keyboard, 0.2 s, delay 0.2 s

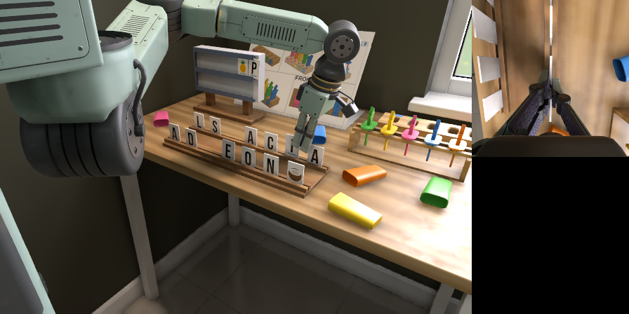R 153 359 725, -21 97 15, 60 0 80, 2. Camera 426, -1 48 88, 100 2 0

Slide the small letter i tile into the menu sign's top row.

> a1 r14 w24 i8 e5 l11 x2
